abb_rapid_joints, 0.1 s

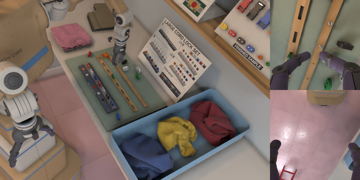R joints 121 11 -102 91 -84 29 78, 388 -130 350, 0 0 -100, 0 100 0, 126, tips 0 -74 146, 0 74 147. L joints 65 101 -108 100 -46 -2 -1, 137 599 71, 0 -1 -100, -3 100 -1, 16, tips 0 16 146, 0 -16 146. Torso joints 559. Base. Camera 812 -316 1153, -33 57 -75, 77 63 14
T_ROB_R: MoveAbsJ [120.7,11.4,-102.2,91.3,-83.6,29.3,78.4], vmax, fine, tool0;
T_ROB_R: g_MoveTo 126.1;
T_ROB_R: Set_thumb [0.0,-74.4,146.1];
T_ROB_R: Set_index [0.0,73.6,146.7];
T_ROB_L: MoveAbsJ [65.1,100.9,-108.5,100.0,-46.2,-2.0,-1.1], vmax, fine, tool0;
T_ROB_L: g_MoveTo 15.7;
T_ROB_L: Set_thumb [0.0,16.3,145.8];
T_ROB_L: Set_index [0.0,-16.0,146.4];
Set_torso [558.6];
Set_base [0.0,0.0,0.0];

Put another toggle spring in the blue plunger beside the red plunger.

T_ROB_L: MoveAbsJ [63.9,99.2,-110.3,96.0,-43.2,-0.5,-1.1], vmax, fine, tool0;
T_ROB_L: Set_thumb [0.0,16.4,145.8];
T_ROB_L: Set_index [0.0,-15.5,146.3];
Set_base [0.2,0.0,0.0];
